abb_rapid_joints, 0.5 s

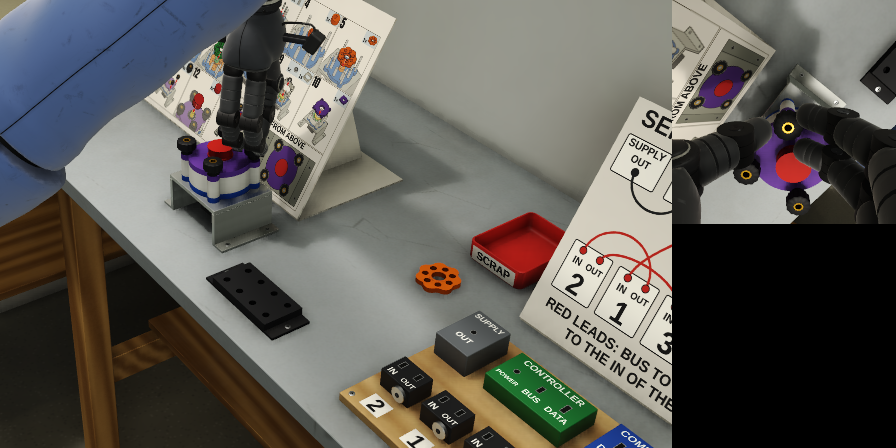R joints 131 23 -123 118 -59 26 -26, 649 -57 136, 0 1 -100, -88 -47 0, 18, tips 0 -21 177, 15 19 178, -15 19 178. Torso joints 546. Camera -159 -977 832, 60 57 -56, 71 -70 5
MoveAbsJ [131.2,23.1,-122.9,118.3,-59.1,26.0,-26.4], vmax, fine, tool0;
g_MoveTo 17.6;
Set_thumb [0.0,-21.1,176.8];
Set_index [15.2,19.0,178.1];
Set_middle [-15.2,19.0,177.7];
Set_torso [546.5];

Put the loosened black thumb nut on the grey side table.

MoveAbsJ [130.1,23.2,-122.9,118.6,-59.1,24.6,-23.8], vmax, fine, tool0;
g_MoveTo 25.3;
Set_thumb [0.0,-23.9,176.7];
Set_index [15.2,22.5,178.2];
Set_middle [-15.2,23.9,177.8];
